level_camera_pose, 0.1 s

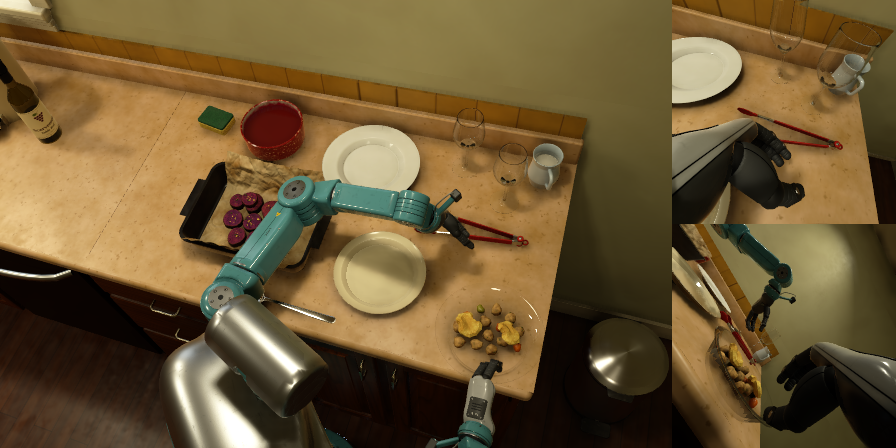R 171 1334 419, 44 71 55, 11 -65 76, 36, tips 15 22 124, 21 73 125, 4 73 125. L 151 1313 752, 67 66 -35, 15 -58 -80, 37, tips 15 -21 125, 21 -73 125, 4 -73 126. Camera 1421, -10 84 53, 99 12 0
R543833355544571555511435576036t500500500i500500500m500500500 L538828438567566465515442420037t500500500i500500500m500500500

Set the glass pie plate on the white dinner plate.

R543834355544571555511435576036m500499500 L543831430566569470516448416037i500501500
